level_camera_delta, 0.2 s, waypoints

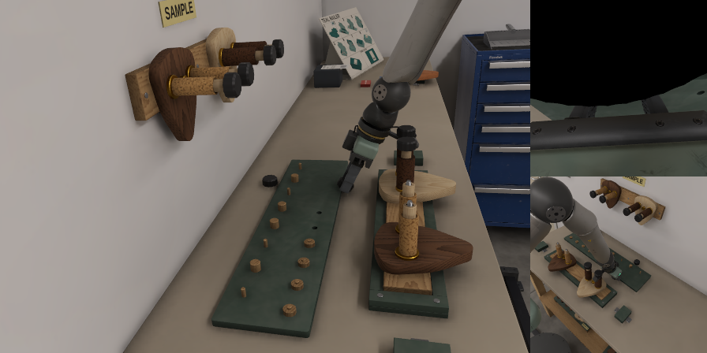R 147 457 919, -40 91 10, -25 0 -97, 50. Base. Camera 482, -4 42 91, 100 9 0

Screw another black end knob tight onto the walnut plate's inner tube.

R500501500500500500460 B500500500
